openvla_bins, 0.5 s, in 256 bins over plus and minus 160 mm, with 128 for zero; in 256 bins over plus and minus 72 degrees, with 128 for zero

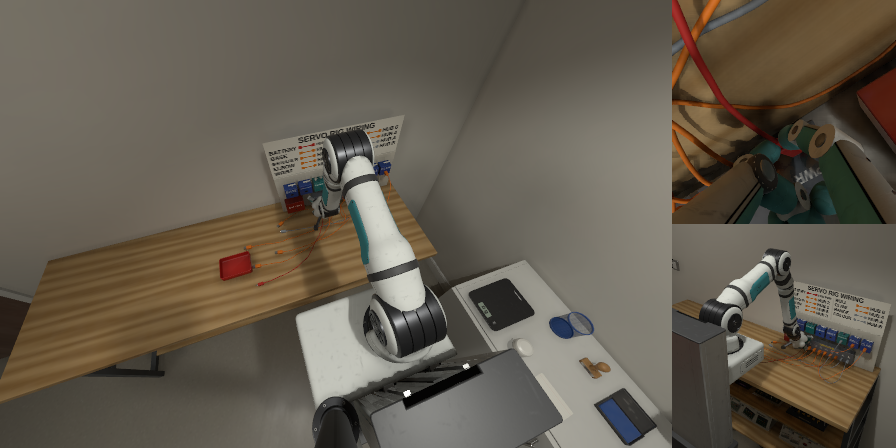R -80 -83 1146, -21 -7 97, -24 -96 -13, 36, tips 0 28 100, 9 -5 147, 16 20 108, -16 19 107, -9 -5 147. Camera 949, 0 -57 -82

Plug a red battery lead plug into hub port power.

125 124 130 128 128 128 59 128 128 128 128 128 128 128 128 128 128 128 128 128 128 128
